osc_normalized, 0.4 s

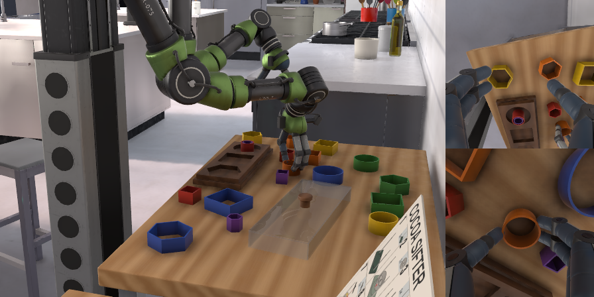R 406 171 852, 0 0 -100, 68 -73 0, 42, tips 0 -29 145, 12 30 146, -12 30 146. L 291 471 970, 0 0 -100, 96 -26 0, 74, tips 0 46 146, 12 -45 147, -12 -45 147. Base. Camera 653 -1268 1336, -28 91 -29, 96 30 0

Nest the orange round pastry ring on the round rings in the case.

[-0.080, 0.051, 0.289, 0.000, 0.000, 0.000, 0.57, 0.000, -0.034, 0.018, 0.000, 0.017, 0.005, 0.000, 0.016, 0.006, 0.000, 0.000, 0.000, 0.000, 0.000, 0.000, -0.17, 0.000, 0.000, 0.000, 0.000, 0.000, 0.000, 0.000, 0.000, 0.000, 0.000, 0.000, 0.000]
